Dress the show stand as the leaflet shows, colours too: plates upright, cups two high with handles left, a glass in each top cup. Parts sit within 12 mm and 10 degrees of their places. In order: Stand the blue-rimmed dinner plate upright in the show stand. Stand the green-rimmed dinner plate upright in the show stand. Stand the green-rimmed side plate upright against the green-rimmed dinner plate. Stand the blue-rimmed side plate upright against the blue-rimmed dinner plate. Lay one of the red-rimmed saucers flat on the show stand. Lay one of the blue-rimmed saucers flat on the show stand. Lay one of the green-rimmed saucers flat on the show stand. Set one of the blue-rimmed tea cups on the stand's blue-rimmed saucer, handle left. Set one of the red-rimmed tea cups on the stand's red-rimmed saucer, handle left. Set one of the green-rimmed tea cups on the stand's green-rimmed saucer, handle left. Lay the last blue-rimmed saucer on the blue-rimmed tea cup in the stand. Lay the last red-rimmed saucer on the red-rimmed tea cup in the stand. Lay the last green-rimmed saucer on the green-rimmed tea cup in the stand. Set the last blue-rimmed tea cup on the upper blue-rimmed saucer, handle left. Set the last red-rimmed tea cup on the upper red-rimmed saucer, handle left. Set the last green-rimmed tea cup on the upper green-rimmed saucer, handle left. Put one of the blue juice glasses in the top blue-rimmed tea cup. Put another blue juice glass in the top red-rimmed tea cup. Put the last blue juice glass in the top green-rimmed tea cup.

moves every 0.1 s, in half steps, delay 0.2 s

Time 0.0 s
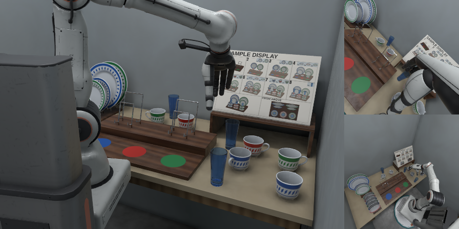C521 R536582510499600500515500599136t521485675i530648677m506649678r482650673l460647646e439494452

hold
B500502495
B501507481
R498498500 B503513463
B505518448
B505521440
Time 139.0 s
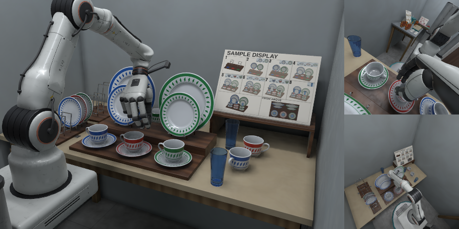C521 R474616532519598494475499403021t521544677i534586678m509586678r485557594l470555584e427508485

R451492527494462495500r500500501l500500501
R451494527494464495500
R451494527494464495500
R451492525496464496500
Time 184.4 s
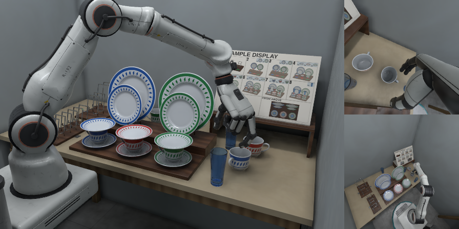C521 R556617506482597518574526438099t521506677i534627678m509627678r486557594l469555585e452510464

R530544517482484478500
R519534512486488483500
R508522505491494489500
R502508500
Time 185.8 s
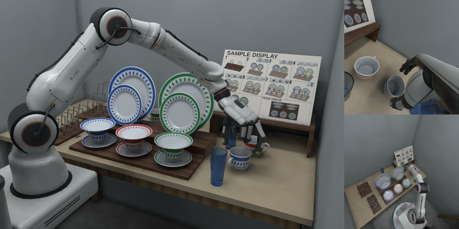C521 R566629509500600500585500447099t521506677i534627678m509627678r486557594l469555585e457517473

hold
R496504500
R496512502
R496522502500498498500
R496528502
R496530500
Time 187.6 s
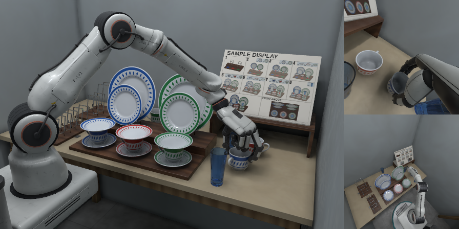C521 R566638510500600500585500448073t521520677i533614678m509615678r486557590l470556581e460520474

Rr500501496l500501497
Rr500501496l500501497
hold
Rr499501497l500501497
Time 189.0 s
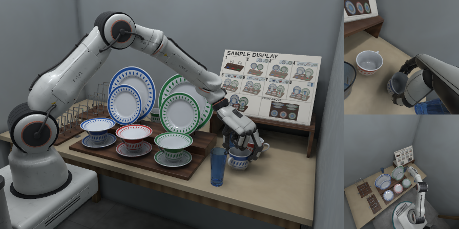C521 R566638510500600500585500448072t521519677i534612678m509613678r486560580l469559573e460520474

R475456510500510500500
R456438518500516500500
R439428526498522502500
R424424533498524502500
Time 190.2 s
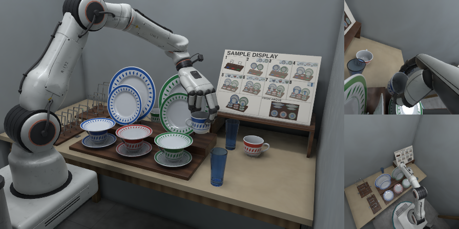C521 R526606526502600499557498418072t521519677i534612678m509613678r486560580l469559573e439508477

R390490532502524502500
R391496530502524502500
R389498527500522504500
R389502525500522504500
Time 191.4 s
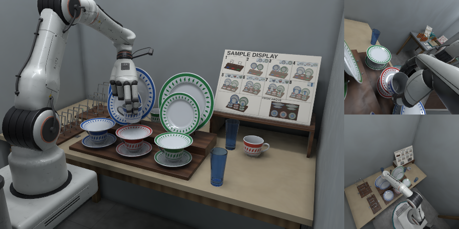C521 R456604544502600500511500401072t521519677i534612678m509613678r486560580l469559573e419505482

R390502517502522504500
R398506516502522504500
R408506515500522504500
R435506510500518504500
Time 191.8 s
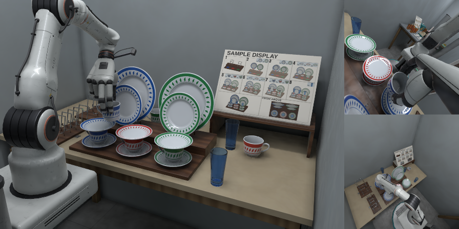C521 R433604549501600500495500400072t521519677i534612678m509613678r486560580l469559573e414506485

R461504506502512504500
R482502500
hold
hold
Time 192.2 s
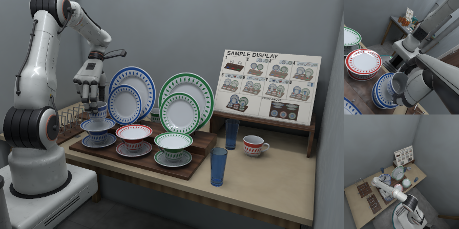C521 R420606551500600500484500401072t521519677i534612678m509613678r486560580l469559573e411507488

R502496498
R502498498
R502510498
R502522496
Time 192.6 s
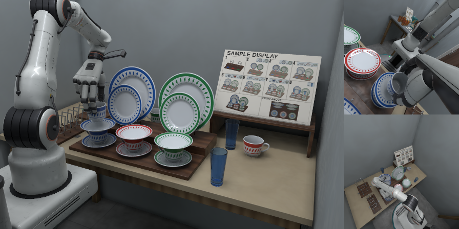C521 R420606551500600500484500401072t521519677i534612678m509613678r486560580l469559573e411507487

R503530494
R503532494t501512499i499494500m499494499r500501499
R502522496t500504500i500498500m500498500
R500510498t500499500i500501500m500501500r500499500
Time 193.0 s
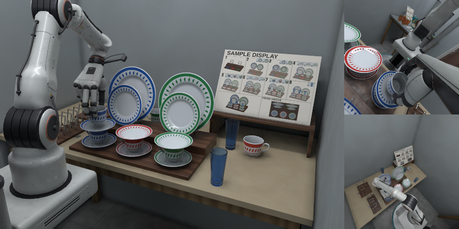C521 R420611551500600500484500401072t521519677i534612678m509613678r486560580l469559573e411508489

Rt500499500i500501500r500499500
R500500496t500498500i500502500m500502500
Rt500498500i500503500m500503500
Rt500495500i500506500m500506500r500500502l500499502
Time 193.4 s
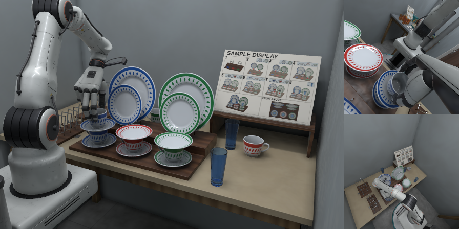C521 R420614551500600500484500401076t522517677i534614678m509615678r486560580l469559572e411508490

Rt500490500i500511500m500510500r500499502
Rt500492500r500498508l501498507
Rr500499506l501498505
Rr500499504l500499503
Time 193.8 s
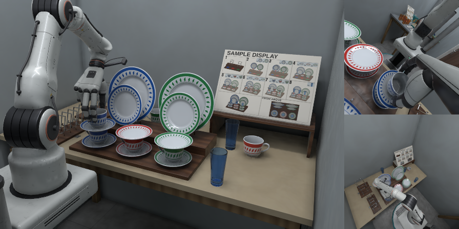C521 R420614551499600500484500401093t521509677i534623678m509623678r486559582l469558574e411508489

R502498498r500500503l501498504
hold
Rr500500503l501499503
R502500496r500500503l500500502
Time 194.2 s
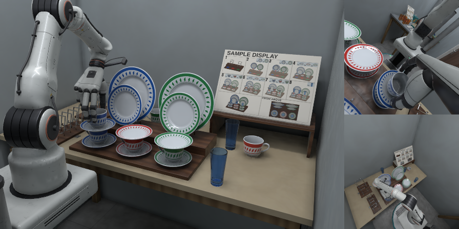C521 R421614551499600500484500401097t521507677i534626678m509626678r486558589l470555581e411508489

Rr500500503
Rl500501502
R500494498
R500488498
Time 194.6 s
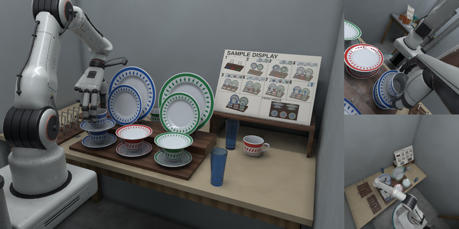C521 R421614551499600500484500401098t521507677i534626678m509626678r486558593l469555584e411508490

R500476498
R498462498
R498454498500498498500
R498452498498496498500
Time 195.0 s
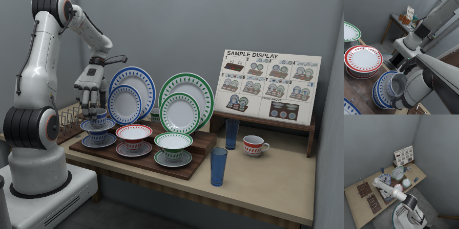C521 R421611551499600500484500401098t521507677i534626678m509626678r486558593l469556585e411508489

R498452500496488500500t500499500i499501500m500501500
R500456502494480499500
R498462504494472497500i500501500
R497468506492466497500
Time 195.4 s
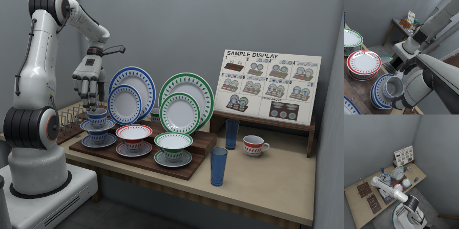C521 R420600551500600499491499400098t521507677i534626678m509626678r486558593l469556585e410506486

R498472504494462497500
R498480500496462496500
R498484496500464496500
R501490492502464496500
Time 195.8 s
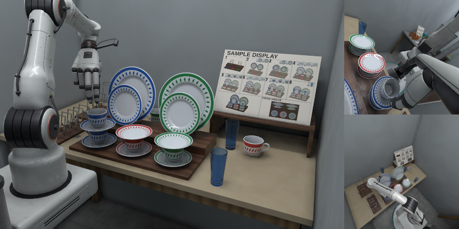C521 R420594552502600495516495401099t521506677i534627678m509627678r486558593l469556585e407506487

R503492490504464496500
R503494490504466496500
R503494492502474498500
R503496494502482498500
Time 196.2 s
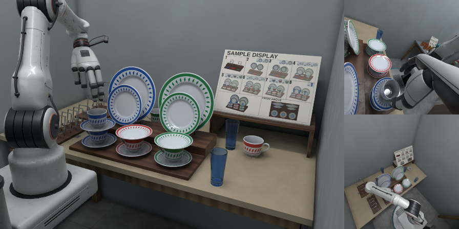C521 R420592551505600498542496409099t521506677i534627678m509627678r486558593l469556585e404503481

hold
R500498496500496500500
hold
hold
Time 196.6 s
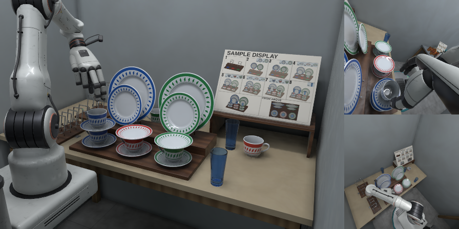C521 R420591551506600500552497415099t521506677i534627678m509627678r486558593l469556585e403501476

B501500500
B510500500
B525499501
B539499501
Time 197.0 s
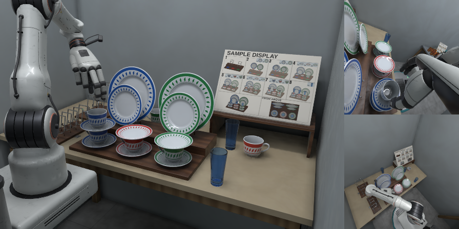C521 R420591551506600500553497415099t521506677i534627678m509627678r486558593l469556585e403501476

B545499501
B542500501
B530500501
B514500500
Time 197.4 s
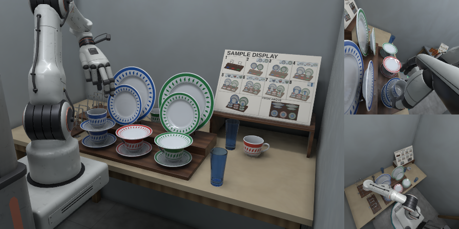C521 R427591566506600500553497415099t521506677i534627678m509627678r486558593l469556585e409501489

hold
hold
hold
hold
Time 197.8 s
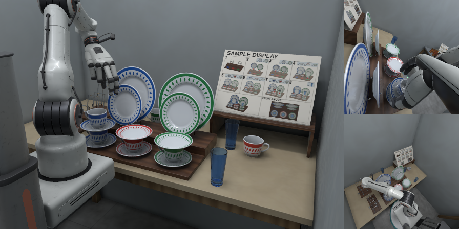C521 R429591571506600500553497415099t521506677i534627678m509627678r486558593l469556585e413501497

hold
hold
hold
R513496493
R529492489502502502500
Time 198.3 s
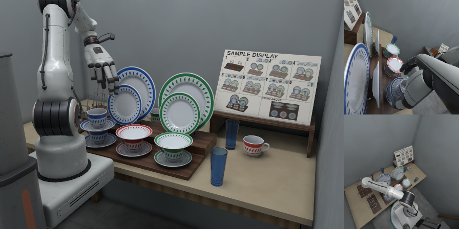C521 R429591571506600500553497415099t521506677i534627678m509627678r486558593l469556585e413501496

R556486479504504504500
R577482471504506504500
R596482467504508504500
R602484468502508504500
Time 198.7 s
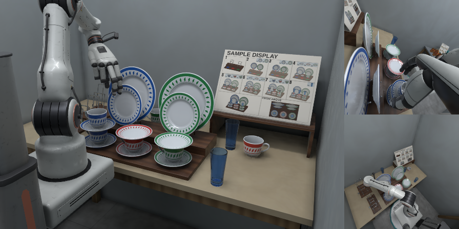C521 R435590569504600501552499415099t521506677i534627678m509627678r486558593l469556585e415500494

R608488468502506502500
R607490470502506502500
R609492470502506502500
R607492472504506500500
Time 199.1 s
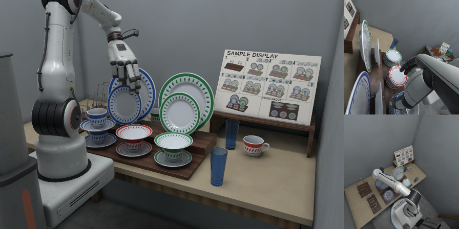C521 R457587563500600503547503412099t521506677i534627678m509627678r486558593l469556585e420498488

R609494472504506500500
R607496472502506500500
R609498472502506498500
R607500472502504498500
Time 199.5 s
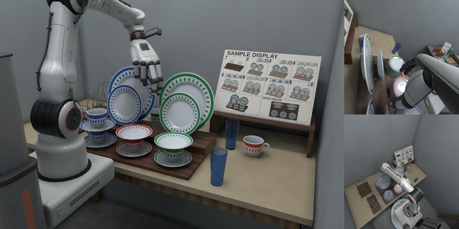C521 R480586557497600506543507410099t521506677i534627678m509627678r486558593l469556585e426498486

R605500470502504498500
R606502466504504498500
R604504464504504500500
R602506460502504500500
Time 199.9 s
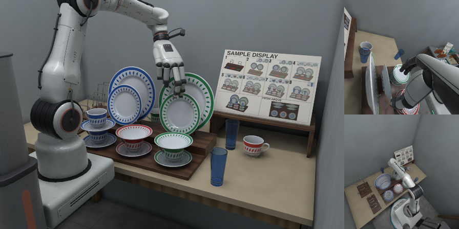C521 R503586552496600508540509409099t521506677i534627678m509627678r486558593l469556585e433500488

R601508456502504500500
R599510453504504500500
R601514452
R599516455502502500500
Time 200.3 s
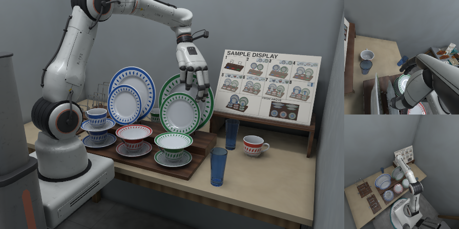C521 R525587543494599510537512408099t521506677i534627678m509627678r486558593l469556585e442503490

R598522463502502500500
R601528472502502500500
R600538484500502500500
R597546495500502498500
